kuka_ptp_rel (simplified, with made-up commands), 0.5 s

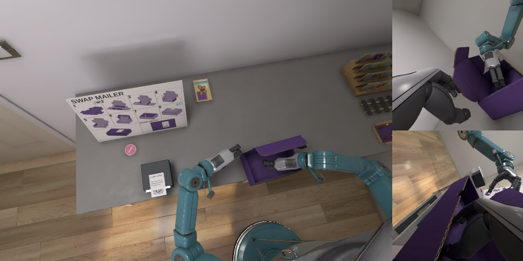R joints 62 30 -53 120 51 -74 -17, 499 -36 818, 35 -3 -94, 15 99 3, 63, tips 13 9 124, 20 88 125, 4 86 125. L joints 52 42 -21 99 106 -62 -47, 564 155 923, 20 -58 -79, -25 75 -61, 39, tips 15 -19 124, 21 -74 125, 4 -74 125. Torso joints 168. Base. Camera 386 373 1812, 34 -11 -93, -31 -95 0

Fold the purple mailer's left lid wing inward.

R: PTP_REL {A1 -0.03, A2 0.06, A3 0.03, A4 0.11, A5 0.00, A6 -0.01, A7 0.03}
R: GRIP(61.7)
L: PTP_REL {A1 1.98, A2 -3.02, A3 -1.69, A4 -1.40, A5 5.04, A6 -7.80, A7 -4.64}
L: GRIP(39.8)
